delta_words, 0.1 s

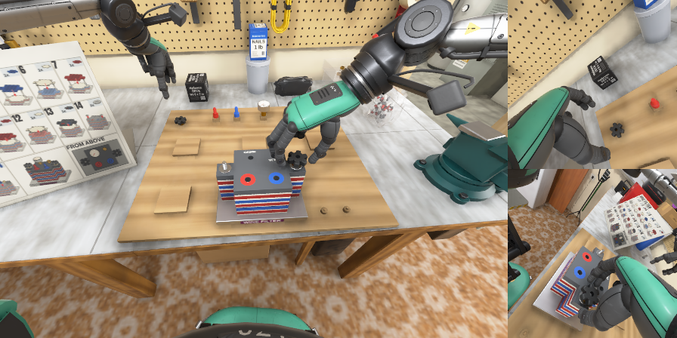R 80 255 254, -8 100 1, -99 -8 -7, 45, tips 15 17 124, 23 77 125, 6 77 125, -10 40 66, -21 39 59. L -239 245 527, -1 100 0, 14 0 -99, 75, tips 15 -4 125, 23 -92 126, 6 -96 126, -10 -40 66, -21 -39 59. Base. Head 3 44. Camera 394, 0 75 66, 100 0 0

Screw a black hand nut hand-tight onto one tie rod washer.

R left 1 away 1 tipnear 1 ccw 29 open 1t500500500m500499500r500500500l500500500 L left 3 down 39 away 9 tipaway 1 ccw 10 tipleft 1 close 18t500489500i500509500m500512500r500500499l500500499 B500500500 E500499
